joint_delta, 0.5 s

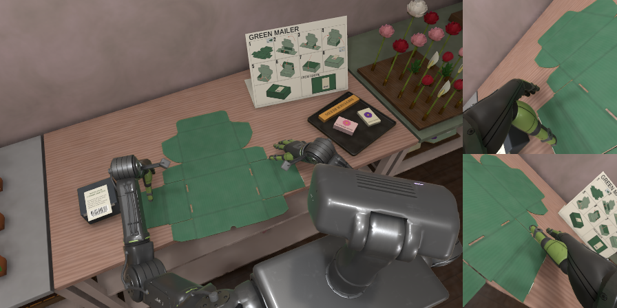R joints 24 22 -24 118 16 -96 27, 477 -167 869, -1 -1 -100, 100 7 -1, 38, tips 73 89 82, 26 140 102, 4 146 109, -16 136 106, -36 114 95. L joints 43 30 -13 84 37 -92 -1, 574 309 901, -14 3 -99, -97 19 15, 96, tips 15 12 123, 21 -106 124, 4 -106 125, -13 -107 122, -28 -104 102. Torso joints 408. Base. Camera -68 207 1806, 58 -17 -80, -35 -93 -6

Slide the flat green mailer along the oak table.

R464504493473482561498489t483515492i500503496m501508493r499508491l496508490 L471495498480489544493500 B500500500
